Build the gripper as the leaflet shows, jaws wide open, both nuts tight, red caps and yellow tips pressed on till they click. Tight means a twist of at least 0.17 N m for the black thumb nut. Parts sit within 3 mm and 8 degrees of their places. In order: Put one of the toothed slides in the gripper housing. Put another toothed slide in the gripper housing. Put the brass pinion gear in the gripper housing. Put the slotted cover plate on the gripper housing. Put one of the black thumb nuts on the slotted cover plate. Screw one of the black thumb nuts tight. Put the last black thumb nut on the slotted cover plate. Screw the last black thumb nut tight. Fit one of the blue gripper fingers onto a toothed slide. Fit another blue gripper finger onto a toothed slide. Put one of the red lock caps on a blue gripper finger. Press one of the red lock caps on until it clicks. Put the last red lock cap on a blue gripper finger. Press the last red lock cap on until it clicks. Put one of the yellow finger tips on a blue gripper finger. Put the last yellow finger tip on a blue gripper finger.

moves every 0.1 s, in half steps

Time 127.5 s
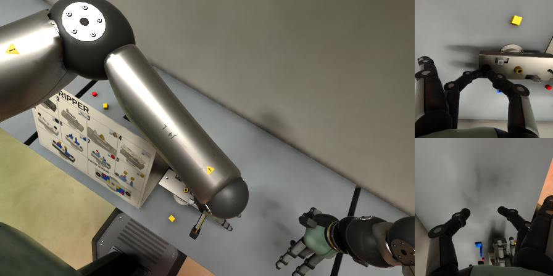C568 R576641238500600500447500415052t500465645i523603629m500534647r477603629e578549169 L513656256500600500424500565007t500514643i523407637m500489645r477404634e464550301

L493500498501612502500t500496499m500510496
L492500499501610502500t500495498i500499500m500511495r500504503e504488492
Re501506502 L493500500500612500500t500494498i500501501m500512495r500507504e500502500
L491500502500612500500i500502501m500513494r500507504e500502500
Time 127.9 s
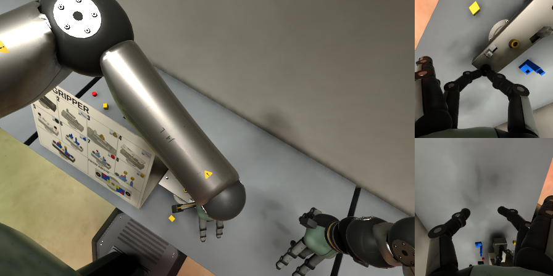C568 R576641238500600500447500415052t500465645i523603629m500534647r477603629e578549169 L512656256500600500497500600007t500514643i523407637m500490645r477410638e464546299

L492500503501612502500t500493497i500504503m500514493r500507504e500500500
L492502503501612502500t500492497i500504503m500516493r500505503e502496496
L494502505501612502500i500505503r500505503e502504499
L494500505501612502500i500501501r500505503e502504499
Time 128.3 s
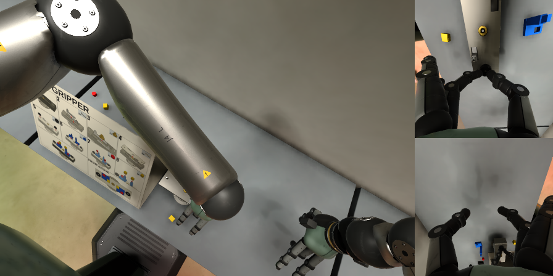C568 R576641238500600500447500415052t500465645i523603629m500534647r477603629e578549169 L512656256500600499565501576007t500514643i523411640m500490645r477416642e464546299

L496502505500612500500i500501500r500505503e502500496
L496502505502610499500i500502501r500505502e500500500
L499502506502610499500e502498496
L499502506501610502500i500504502r500502501e502504499
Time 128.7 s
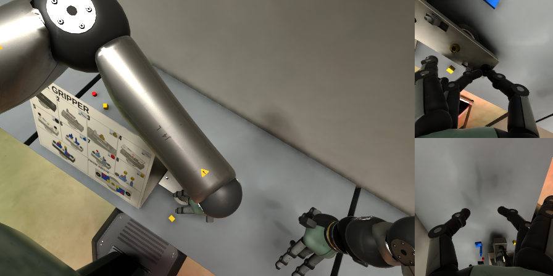C568 R576641238500600500447500415052t500465645i523603629m500534647r477603629e578550169 L511656256500600499600500502007t500514644i523413641m500490645r477422645e464545299

L501502504503610500500e504502495
L501502504502612499500e504502495
L502502503500610500500i500504502e500508503
L502502503500610500500e504504495
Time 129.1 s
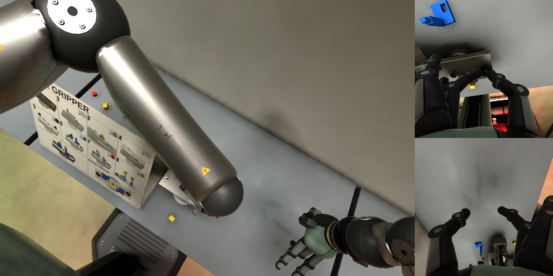C568 R576641238500600500447500415052t500465645i523603629m500534647r477603629e578550169 L512656257499600499560500420007t500514644i523418644m500490645r477422645e464545300

L503502500502612499500e504504495
L503502500502610499500e504502495
L502502499500612500500e504502495
L503502498500610500500
